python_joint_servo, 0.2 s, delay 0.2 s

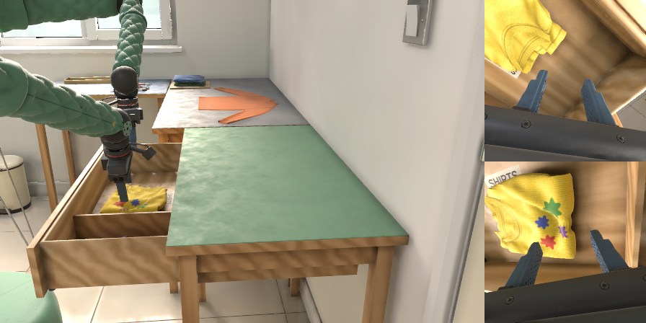R joints 90 53 -120 120 82 -48 65, 612 -184 747, 0 31 -95, 1 -95 -31, 66. L joints 99 37 -124 124 78 -59 -66, 583 88 790, 1 -6 -100, -42 90 -6, 48. Torso joints 642. Base. Camera 856 -1258 1220, 7 93 -35, 100 -7 0
right.servo_j([1.572, 0.928, -2.088, 2.095, 1.424, -0.835, 1.143])
right.gripper.move(0.066)
left.servo_j([1.726, 0.637, -2.165, 2.167, 1.365, -1.023, -1.156])
left.gripper.move(0.048)
torso.move(0.642)
base.move(0.000, 0.000, 0.000)

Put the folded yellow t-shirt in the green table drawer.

right.servo_j([1.570, 0.927, -2.088, 2.094, 1.423, -0.834, 1.143])
left.servo_j([1.679, 0.585, -2.195, 2.140, 1.303, -0.969, -1.346])
left.gripper.move(0.045)
torso.move(0.643)
